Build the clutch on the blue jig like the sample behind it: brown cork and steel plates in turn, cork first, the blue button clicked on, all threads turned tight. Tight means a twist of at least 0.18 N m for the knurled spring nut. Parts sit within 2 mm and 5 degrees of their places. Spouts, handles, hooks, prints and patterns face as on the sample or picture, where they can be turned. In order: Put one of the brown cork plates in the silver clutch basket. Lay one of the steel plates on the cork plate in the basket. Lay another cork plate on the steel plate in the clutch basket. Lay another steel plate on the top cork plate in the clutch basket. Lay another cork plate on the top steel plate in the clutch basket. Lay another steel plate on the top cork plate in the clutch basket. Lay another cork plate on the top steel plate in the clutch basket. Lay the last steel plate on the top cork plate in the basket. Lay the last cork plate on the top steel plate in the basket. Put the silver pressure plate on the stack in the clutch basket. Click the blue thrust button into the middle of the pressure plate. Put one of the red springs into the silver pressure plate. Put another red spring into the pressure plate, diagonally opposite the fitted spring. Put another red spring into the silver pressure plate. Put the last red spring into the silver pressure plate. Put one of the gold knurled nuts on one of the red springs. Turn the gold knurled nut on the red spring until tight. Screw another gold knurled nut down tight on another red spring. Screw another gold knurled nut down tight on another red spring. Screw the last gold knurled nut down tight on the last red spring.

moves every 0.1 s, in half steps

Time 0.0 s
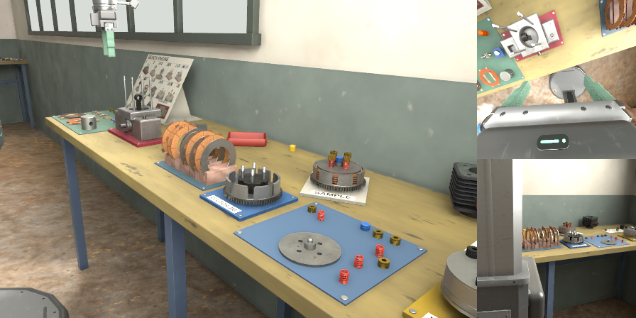C518 R402517556500600500541500409110e339410508

R499498498
B500498500
B502493500
B503486500
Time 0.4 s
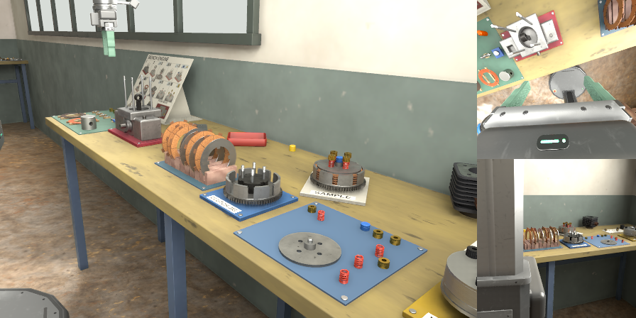C518 R403517555500600500541500409110e340410507

B505478500
B507471500
B508465500
B509460499
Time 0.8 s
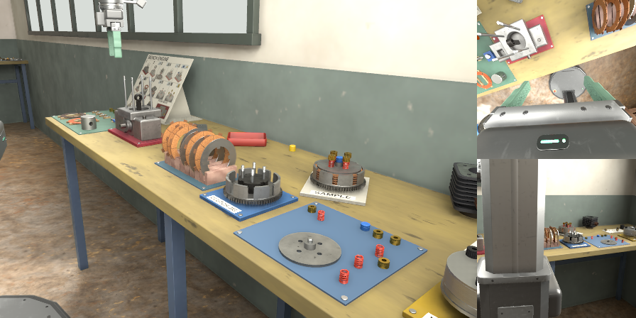C518 R410517546500600500541500409110e347410498

B510454499
R499500498 B512448500
B513443500
B514440499
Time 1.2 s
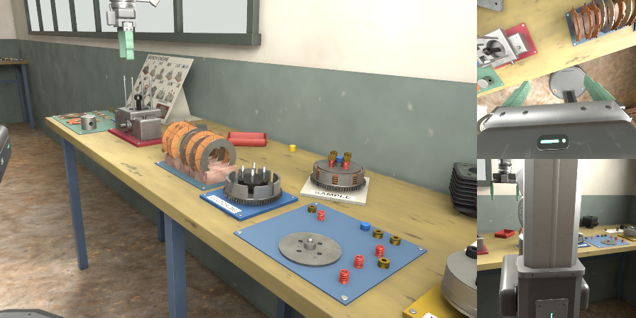C518 R424517527500600500541500409110e360410480

B515436499
B515433500
B516431500
B516430499
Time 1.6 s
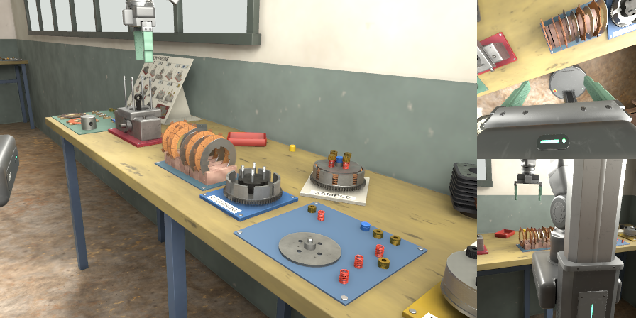C518 R444517501500600500541500409110e378410456

B516430499
B516430500
B516430500
B516431499
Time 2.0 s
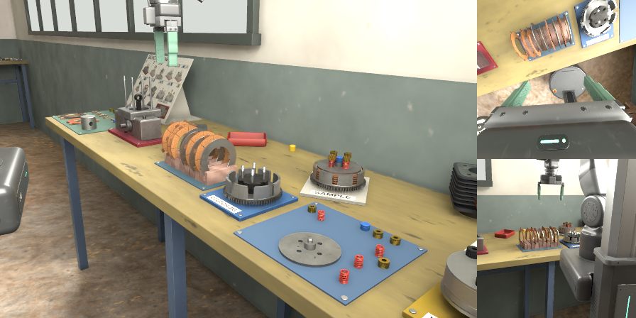C518 R463517475500600500541500409110e397410431

B515434499
B515437500
B514440500
B513445499
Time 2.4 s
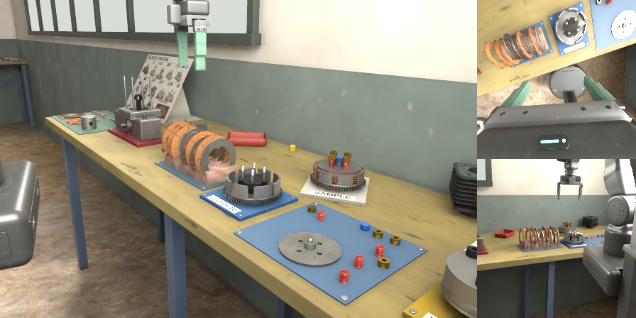C518 R480517453500600500540500409110e414410408

B511450499
B510455500
B509460500
B508466500
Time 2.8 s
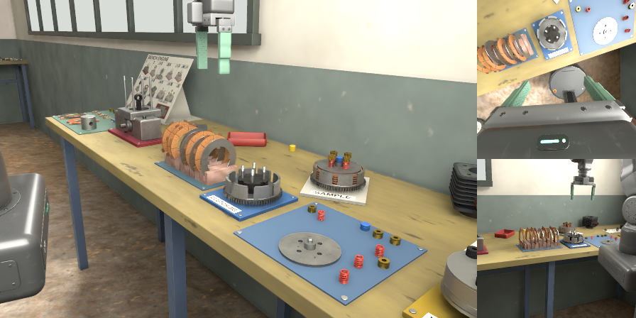C518 R490517439500600500540500409110e427410392

B506473500
B504480500
B503487500
hold
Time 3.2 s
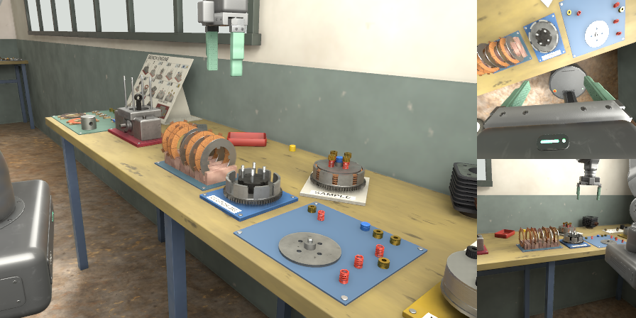C518 R496517431500600500540500409110e432410384

hold
hold
hold
hold
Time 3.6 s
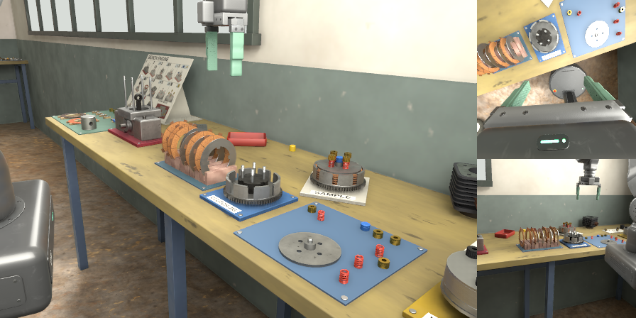C518 R496517431500600500540500409110e432410384

hold
R499506498e500508500
R499522498e500524500
R499536498e500538500
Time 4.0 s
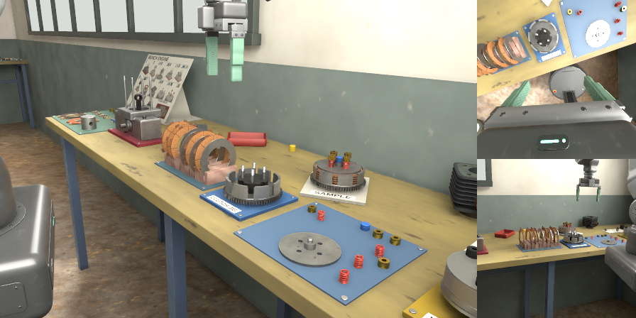C518 R496520431500600500540500409110e432412384

R499540498e499542498
R499532498e499536498
R499518498e499520498
hold
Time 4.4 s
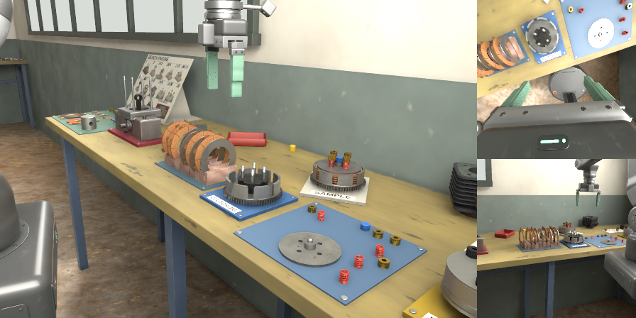C518 R496526431500600500540500409110e432419384

hold
hold
hold
R494506519500498500460
R488516542500494500460
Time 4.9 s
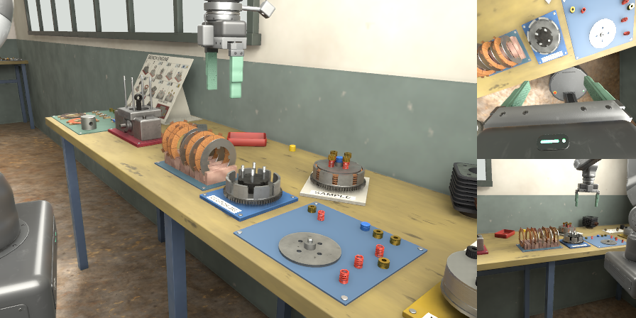C518 R495527434500600500541500409110e433420385

R482526570500492500460
R477534588500490500460
R476538599500488500460
R475540600502488499460
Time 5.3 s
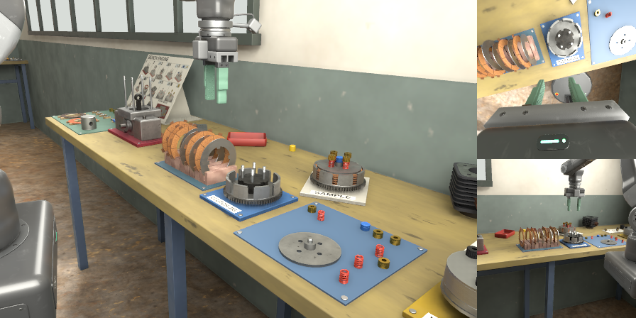C518 R491535454500600499549499413037e436424397

R473538601502488499466
R473538601502488499500
R475538600501488502500
R474538599501488502500
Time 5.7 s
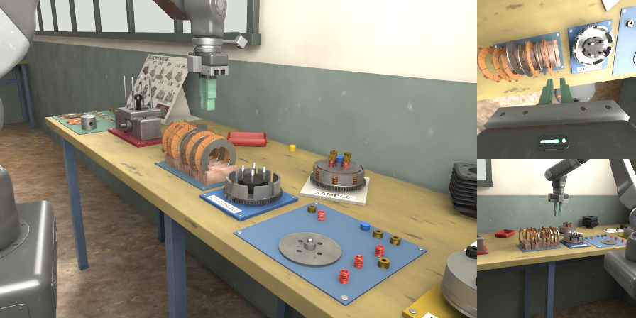C518 R485543476500600499556499417014e437432413

R475540598502488499500
R476542590502488499500
R483542560
R493540526
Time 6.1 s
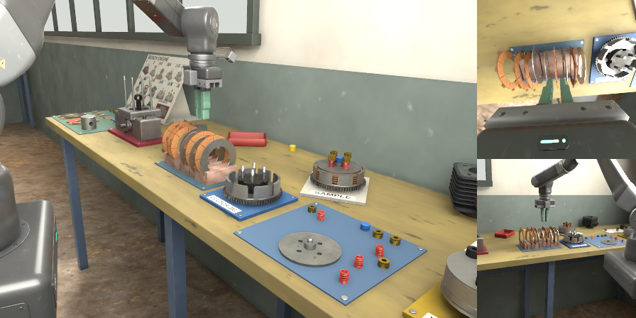C518 R480552492500600499561499421014e437443427

R498524505
hold
R498498496502498499500
hold
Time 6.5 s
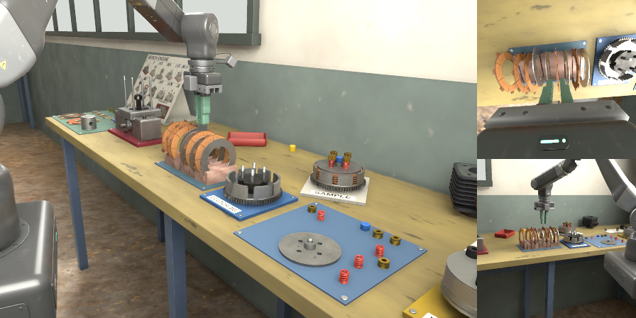C518 R480555493500600500562500422014e438444429

hold
R499496498
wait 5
R498498496
hold
R498496496
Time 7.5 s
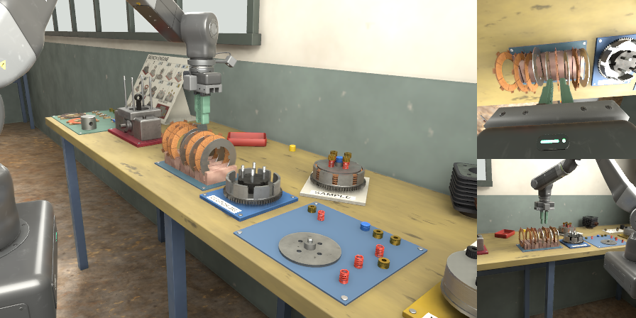C518 R480555493500600500562500422014e437444429

hold
hold
R500514496
R500530496
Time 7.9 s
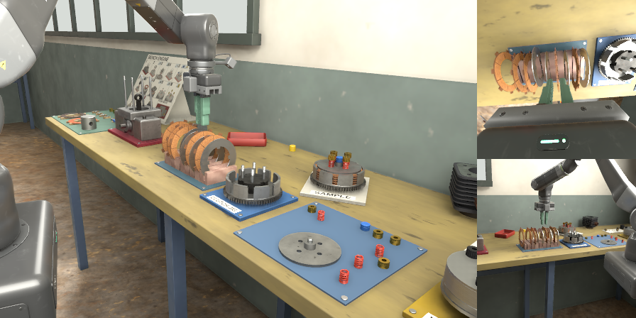C518 R480556492500600500562500422014e438444429

R500534496
R500530496501500502500
R500518496
R501508497
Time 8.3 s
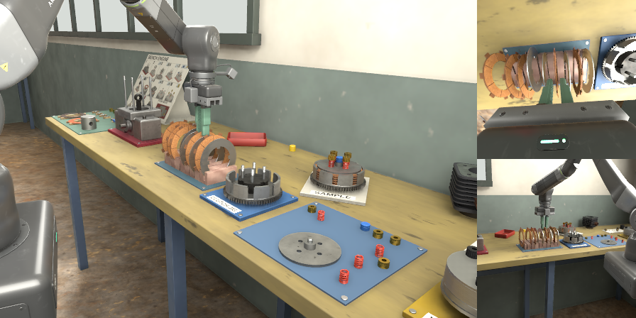C518 R480563492499600500562500422014e439447431

hold
hold
R498498496500500500486
hold
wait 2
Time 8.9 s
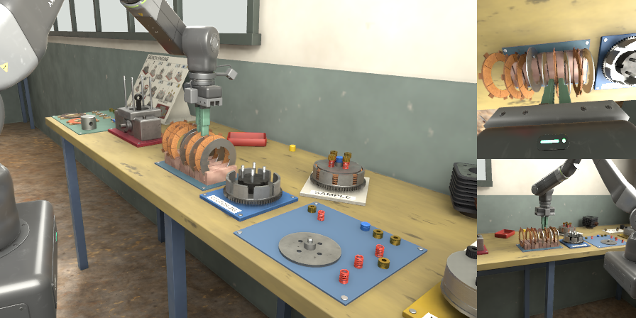C518 R480563492499600500562500422003e439447431

hold
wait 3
R499486498
R501470497
R501442497
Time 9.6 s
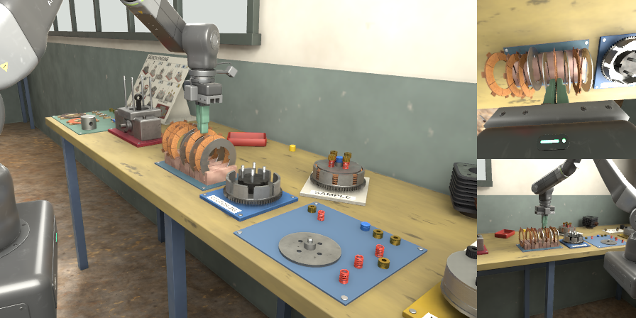C518 R481560492499600500562500422002e439446430

R498416496
R498400496
R498392496
R503390496
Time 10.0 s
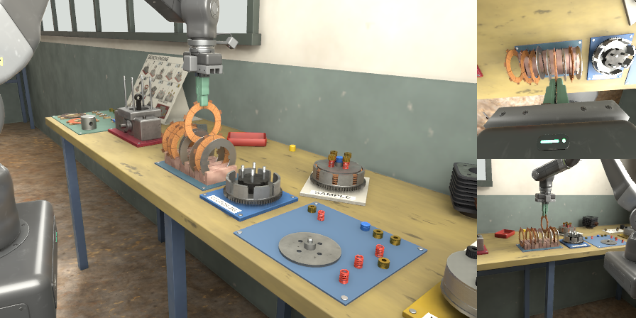C518 R480543492500600500562501422002e436438423

R504394491504502503500
R512418476515506508500
R523448461526508512500
R529486452530508514500
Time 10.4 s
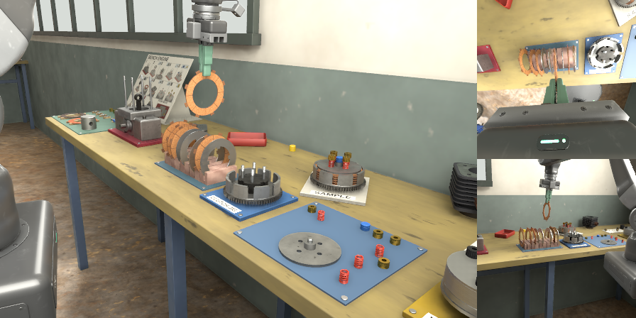C518 R484523487495599511559512420002e435431411

R529514452530508516500
R529530452533510517500
R531532451533510517500
R532532448532510515500
